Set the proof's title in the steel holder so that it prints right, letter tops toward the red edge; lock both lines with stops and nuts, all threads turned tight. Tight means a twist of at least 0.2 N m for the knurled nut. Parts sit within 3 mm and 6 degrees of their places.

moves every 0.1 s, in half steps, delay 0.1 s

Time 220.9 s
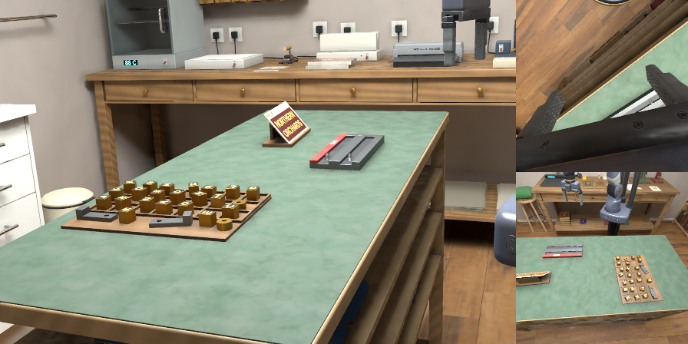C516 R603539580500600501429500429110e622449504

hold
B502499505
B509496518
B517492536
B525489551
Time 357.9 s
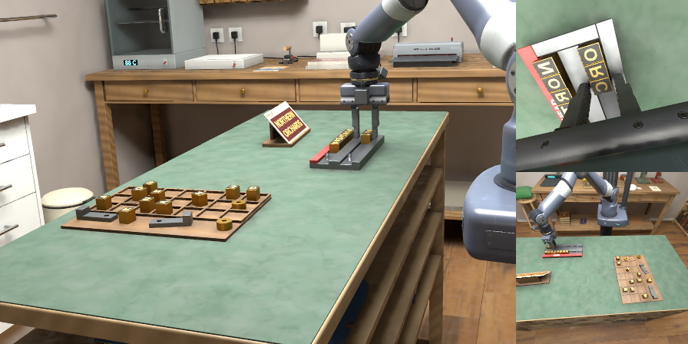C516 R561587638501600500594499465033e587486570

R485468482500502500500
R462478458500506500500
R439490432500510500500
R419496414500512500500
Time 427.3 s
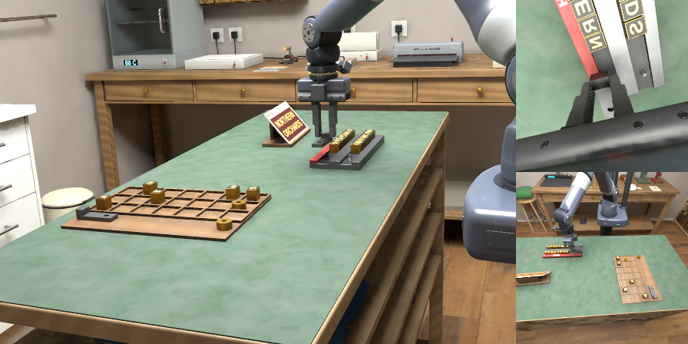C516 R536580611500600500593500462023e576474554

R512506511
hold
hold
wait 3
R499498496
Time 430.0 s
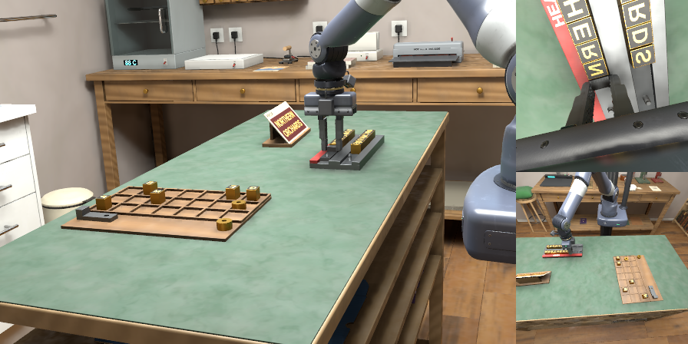C516 R538588613500600501593500464023e575479558

hold
hold
R502500499
R502498499
R502486499
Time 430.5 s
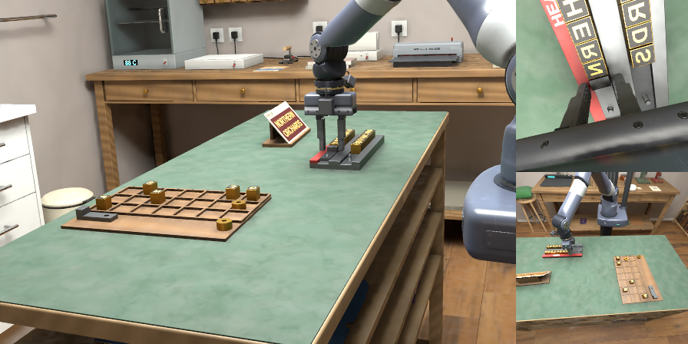C516 R538588613500600500593500464033e575479558

R499472498
R494464494502496499500
R482464485504492499500
R454476465506482500500
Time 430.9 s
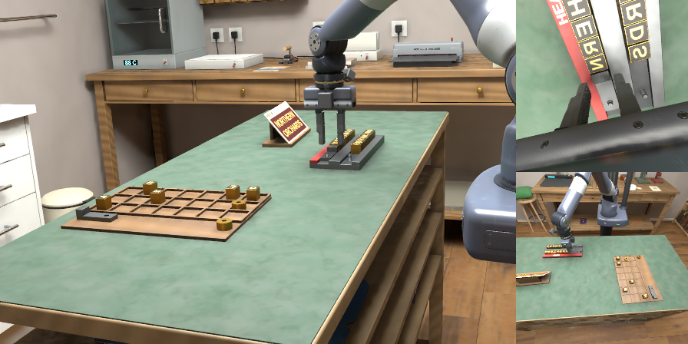C516 R537583612500600501594500466033e575475554

R424490444510470499500
R399498429512460498500
R388500420514456497500
R385500417515456499500
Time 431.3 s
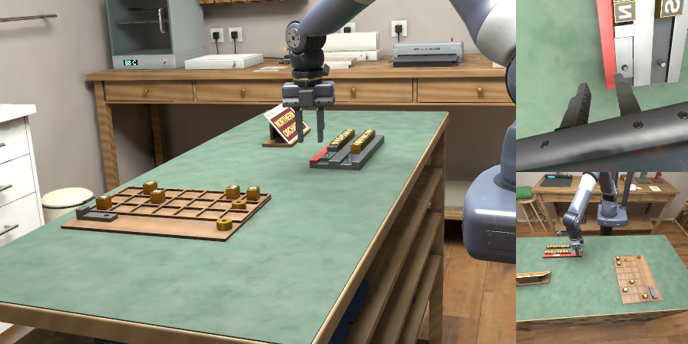C516 R522581602500600507599501485033e569474548

R383498418515456501500
R383498418516454503500
R383498418514454504500
R385498417512456504500
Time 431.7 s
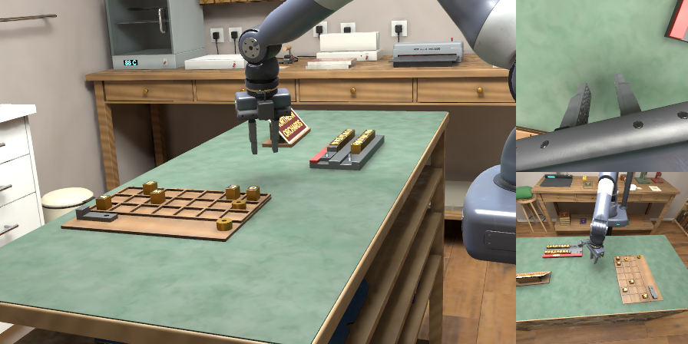C516 R496581584496598518598500520033e557476536

R380498416513454506500
R380496416513454508500
R383496418512456511500
R383498418512456511500
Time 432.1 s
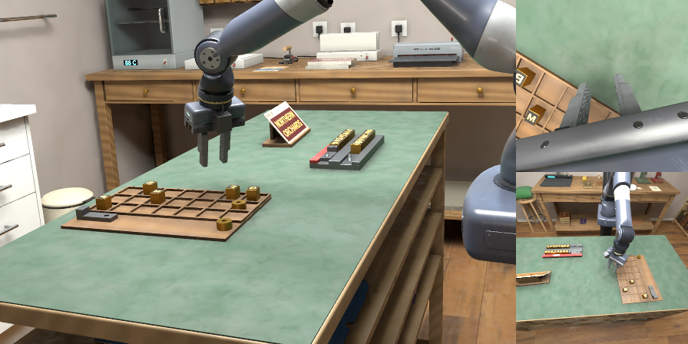C516 R469580566486596525586499552033e546482525

R380498416510454511500
R380498415508454512500
R382496416508456512500
R388498420507458514500
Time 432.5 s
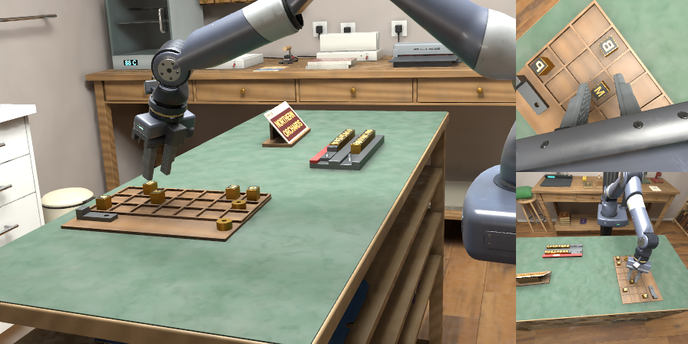C516 R443580547470592525564500577033e536492516

R396500426506462513500
R418504441504470511500
R444508460501478508500
R468508479500486506500
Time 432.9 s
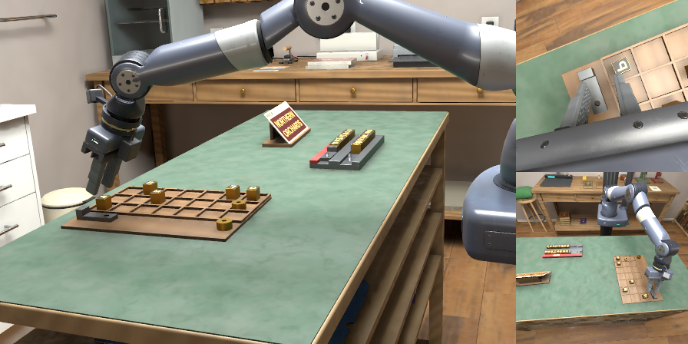C516 R421581531457588520540499592033e528507510

R487506492
R497502499501498502500
R503500501
hold
